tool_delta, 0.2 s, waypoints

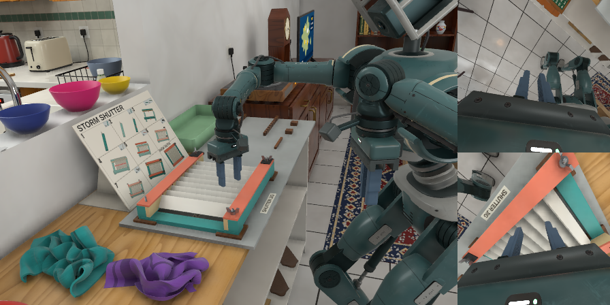R -24 504 1004, -1 100 0, -77 -1 -64, 46. L 235 363 633, 0 100 0, -1 0 100, 18. Base. Camera 616, -2 39 92, 100 5 0

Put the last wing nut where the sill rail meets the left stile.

R454461510501500496500 B500500500
